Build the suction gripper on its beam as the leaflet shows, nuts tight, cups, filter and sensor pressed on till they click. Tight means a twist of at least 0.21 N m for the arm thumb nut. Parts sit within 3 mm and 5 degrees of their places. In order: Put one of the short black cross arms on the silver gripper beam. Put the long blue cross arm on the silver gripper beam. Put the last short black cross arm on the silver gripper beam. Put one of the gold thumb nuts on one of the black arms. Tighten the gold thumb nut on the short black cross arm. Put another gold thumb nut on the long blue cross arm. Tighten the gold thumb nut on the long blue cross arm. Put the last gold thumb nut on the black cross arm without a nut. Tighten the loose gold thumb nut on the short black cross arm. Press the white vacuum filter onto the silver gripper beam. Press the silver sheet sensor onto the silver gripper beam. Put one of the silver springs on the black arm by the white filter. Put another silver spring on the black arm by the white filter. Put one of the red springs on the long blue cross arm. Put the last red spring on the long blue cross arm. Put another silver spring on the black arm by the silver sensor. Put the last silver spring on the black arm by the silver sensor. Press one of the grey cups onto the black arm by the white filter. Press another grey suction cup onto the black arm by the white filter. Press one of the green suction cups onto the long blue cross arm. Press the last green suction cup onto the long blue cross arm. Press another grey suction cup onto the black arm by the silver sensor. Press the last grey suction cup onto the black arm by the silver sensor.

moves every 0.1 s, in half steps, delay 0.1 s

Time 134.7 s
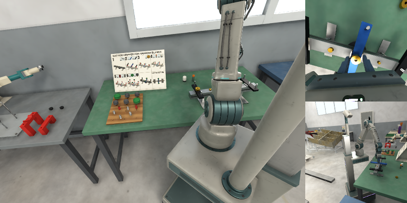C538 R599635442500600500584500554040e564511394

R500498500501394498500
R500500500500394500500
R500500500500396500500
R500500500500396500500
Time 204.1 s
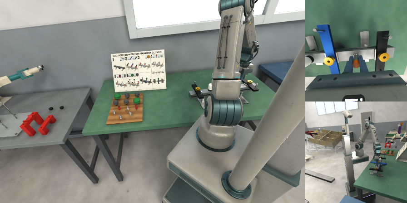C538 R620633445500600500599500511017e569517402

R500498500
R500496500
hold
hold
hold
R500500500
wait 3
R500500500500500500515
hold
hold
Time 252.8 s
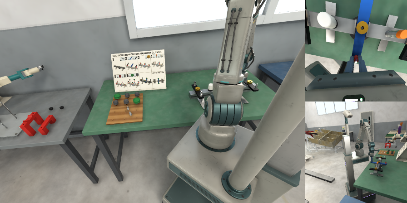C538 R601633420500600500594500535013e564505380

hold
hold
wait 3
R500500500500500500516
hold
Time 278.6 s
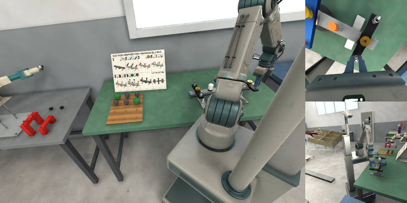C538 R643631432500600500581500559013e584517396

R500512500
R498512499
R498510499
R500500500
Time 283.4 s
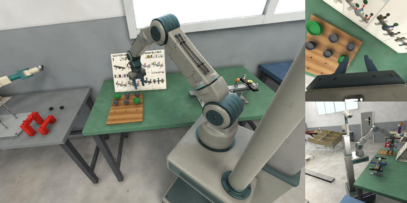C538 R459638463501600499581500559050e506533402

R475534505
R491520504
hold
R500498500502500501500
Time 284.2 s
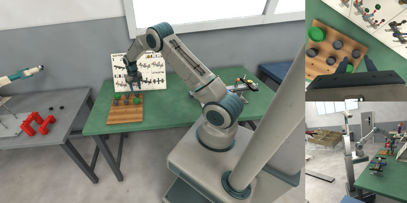C538 R453644464500600500581500559050e501540405

R501528498
R500542500
R500546500
R500540500
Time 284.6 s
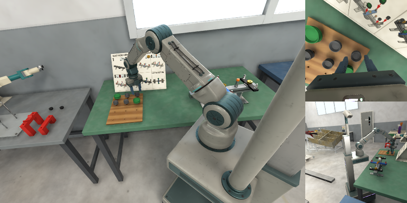C538 R453649463500600500581500559050e500542406

R500530500
R500514500
R500504500
hold
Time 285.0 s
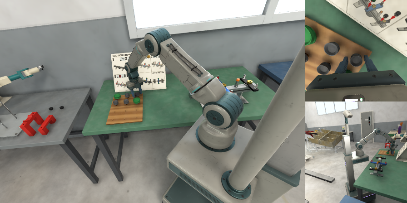C538 R453655464500600500581500559050e498545408

hold
R500500500500500500460
R500500500500500500460
R500500500500500500460
R500500500499500502490
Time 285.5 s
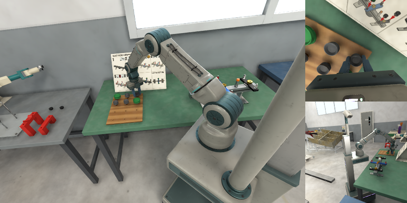C538 R453656464500600500581499559034e498545408

R500500500499500502490
R500500500500500500490
hold
hold
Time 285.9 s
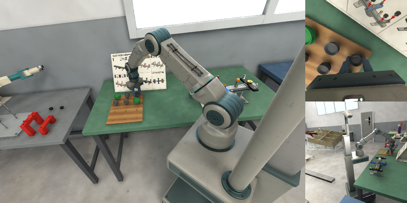C538 R453656464500600500581500559034e498545408

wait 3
R502480501
R504458500
R523436498500498500500
R547426496500496500500
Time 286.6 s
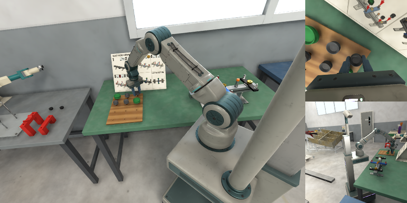C538 R454651464500600500581500559034e500543407

R579428495500494500500
R605440492498494499500
R619452490498492499500
R623462490498490499500
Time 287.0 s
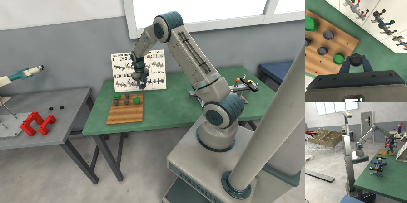C538 R466638463500600501579500562034e511529402

R625470491500490500500
R625474491501490498500
R625474491499488497500
R625476491498488499500
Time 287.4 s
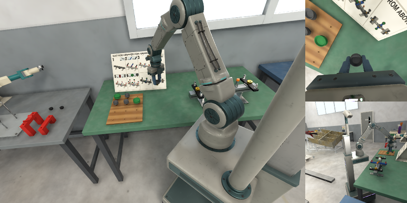C538 R496630460499600501574500568034e527517397

R627476492500490500500
R625476491500490500500
R624476488499490497500
R622476489499492497500
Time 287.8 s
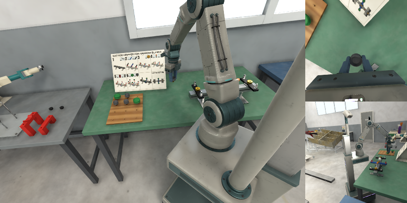C538 R520625459499600501568500573034e541511391

R609480492500494500500
R592486495500494500500
R564500496
R539510497
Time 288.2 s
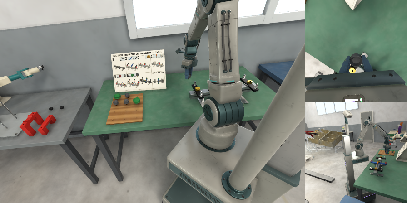C538 R547620456499600500563500577034e550507386

R519510498
hold
hold
R500500500
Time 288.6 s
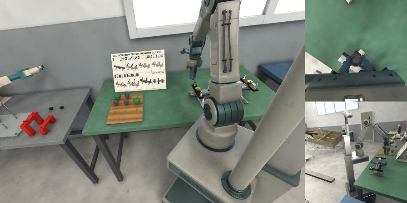C538 R552622456500600500563500578034e551508387

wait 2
R501500498
R504500496
R508500493
R511500492
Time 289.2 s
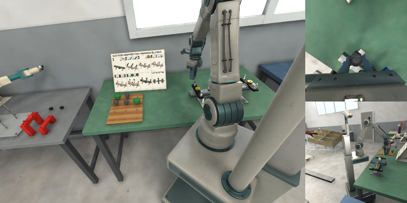C538 R552622456500600500563500578034e551508387

R510502494
R508504493
R508504493
R506504496
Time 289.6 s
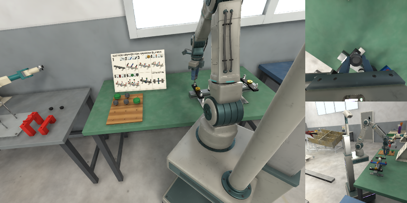C538 R555622454500600500563500577034e552507386

R503508499
R500512500
R498512499
R500512500
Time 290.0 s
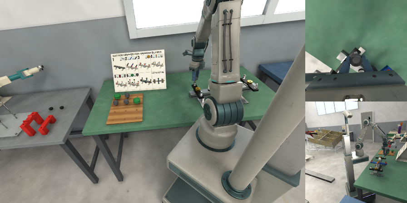C538 R555624453500600500563500578034e552507387

R500512500
R500510500
R500510500
R500512500
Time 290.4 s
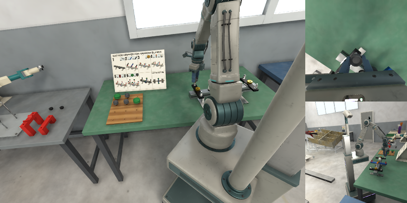C538 R555626453500600500563500578034e552508388

R500516500
R499500502
hold
hold
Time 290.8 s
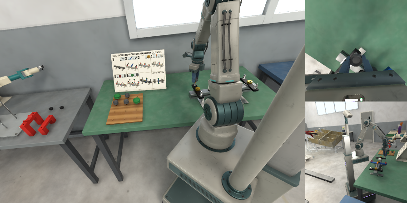C538 R555626453500600500563500578034e552508388

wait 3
R500498500
R500496500
hold
hold
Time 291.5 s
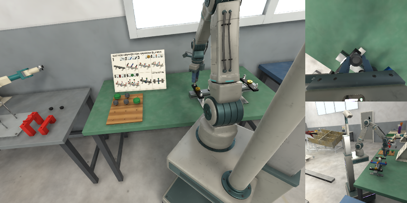C538 R555626453500600500563500578034e552508388

hold
R500500500
hold
hold
hold
R500500500500500500516
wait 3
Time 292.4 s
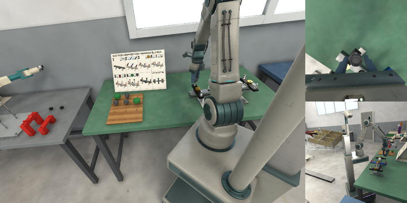C538 R555626453500600500563500578050e552508388

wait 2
R500480500
R497458501
R482442500
R462442501
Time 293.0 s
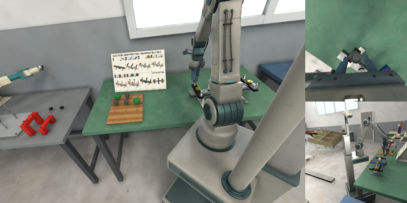C538 R555620453500600500563500577050e552507385

R428458506
R397482509
R378502511
R373514508
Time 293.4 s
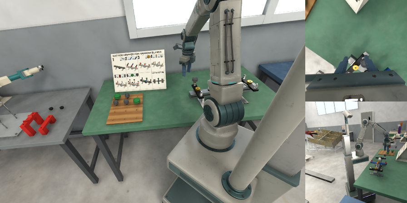C538 R541613454500600500563500578050e549506381

R375522509
R375528509
R375530509
R377528510
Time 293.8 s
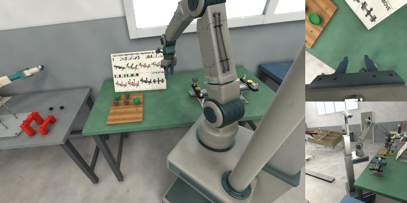C538 R514617457500600500563500577050e539509388

R377528510
R375530509
R375530509
R377528510
